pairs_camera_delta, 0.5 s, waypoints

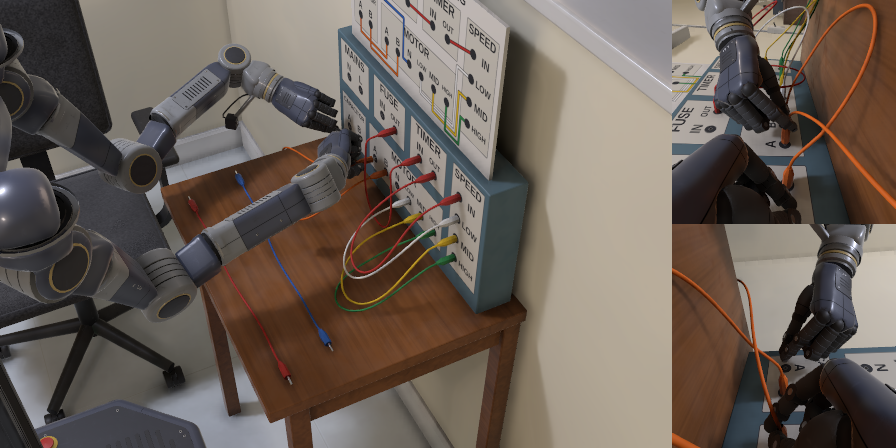R 44 -115 1651, 65 11 76, -41 -78 47, 0, tips 16 41 122, 25 51 124, 7 44 70, -10 40 62, -21 39 55. L -3 -192 1730, 79 32 53, -39 -40 83, 0, tips 15 -40 125, 16 -53 126, 6 -44 74, -10 -40 66, -21 -39 60. Base. Camera 1120, -3 -73 -69

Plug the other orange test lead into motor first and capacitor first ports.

R: position x=+11 y=-5 z=+0 rotation rx=+0.0 ry=-0.4 rz=-0.1 thumb thumb_x=+2 thumb_y=+14 thumb_z=-5 index index_x=-6 index_y=-14 index_z=-7 middle middle_x=+0 middle_y=+0 middle_z=-6 ring ring_x=+0 ring_y=+1 ring_z=-4 little little_x=+0 little_y=+2 little_z=-3 | L: position x=+6 y=-3 z=+2 rotation rx=-0.1 ry=+0.0 rz=+0.0 thumb thumb_x=+1 thumb_y=-5 thumb_z=-2 index index_x=+1 index_y=+7 index_z=-2 middle middle_x=+0 middle_y=+0 middle_z=-5 ring ring_x=+0 ring_y=-1 ring_z=-4 little little_x=+0 little_y=+0 little_z=-4 | base forward=+1 left=+0 turn_left=+0.0
